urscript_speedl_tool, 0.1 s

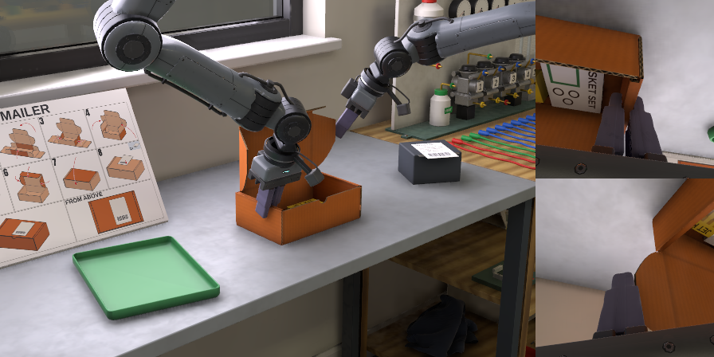R 153 502 1790, -52 83 22, -23 12 -97, 0. L -11 595 1550, -22 94 26, -77 0 -64, 9. Base. Camera 659, 0 32 95, 100 1 0

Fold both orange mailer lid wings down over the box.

speedl(in_tool([0.029, 0.121, -0.026, 0.00, 0.00, 0.00]), a=5) # right
rq_move(254) # right
speedl(in_tool([0.000, 0.000, 0.000, 0.00, 0.00, 0.00]), a=5) # left
rq_move(237) # left
set_base([0.000, 0.000, 0.00])
